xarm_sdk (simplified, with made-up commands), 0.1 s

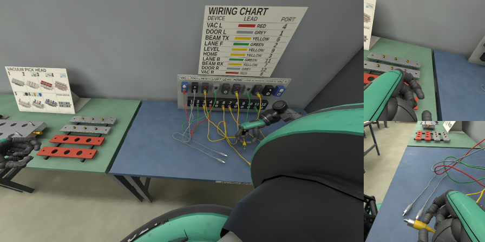R 229 -461 97, -38 40 -83, 74 67 -2, 2, tips 17 34 107, 18 57 109, 6 45 63, -10 43 56, -22 42 51. L 481 288 224, -22 -73 -65, -97 24 5, 11, tips 18 -28 106, 17 -65 108, 6 -43 74, -10 -40 66, -21 -39 60. Base. Head -28 45. Camera 79 -38 595, 61 -33 -72, -47 -88 1
right.set_servo_cartesian([229.0, -460.8, 96.9, -178.6, -33.6, 131.4])
right.set_gripper_position(18)
right.move_thumb(17.0, 34.0, 106.9)
right.move_index(18.3, 56.8, 109.2)
right.move_middle(6.4, 45.3, 62.8)
right.move_ring(-10.2, 43.2, 55.8)
right.move_little(-21.7, 41.7, 51.1)
left.set_servo_cartesian([480.8, 288.5, 224.1, 175.4, -49.3, -100.5])
left.set_gripper_position(101)
left.move_thumb(17.8, -28.1, 105.9)
left.move_index(17.4, -65.5, 108.2)
left.move_middle(6.4, -43.4, 73.9)
left.move_ring(-10.0, -39.9, 66.0)
left.move_little(-21.2, -39.2, 59.6)
base.move(0.0, 0.0, 0.0)
head.move(-27.9, 44.9)

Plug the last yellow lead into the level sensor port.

right.set_servo_cartesian([244.4, -465.8, 107.6, -178.0, -33.4, 117.1])
right.set_gripper_position(0)
right.move_thumb(18.1, 44.0, 101.9)
right.move_index(20.3, 46.8, 103.2)
right.move_middle(6.4, 44.6, 62.5)
right.move_ring(-10.7, 42.9, 55.5)
right.move_little(-21.7, 41.8, 50.1)
left.set_servo_cartesian([480.9, 288.7, 223.8, 175.4, -49.3, -100.5])
left.set_gripper_position(105)
left.move_thumb(17.7, -27.3, 106.7)
left.move_index(17.4, -65.2, 108.2)
left.move_middle(6.4, -43.0, 73.8)
left.move_ring(-10.1, -40.1, 65.4)
left.move_little(-21.0, -39.2, 59.7)
base.move(0.1, 0.0, 0.0)
head.move(-27.7, 44.9)
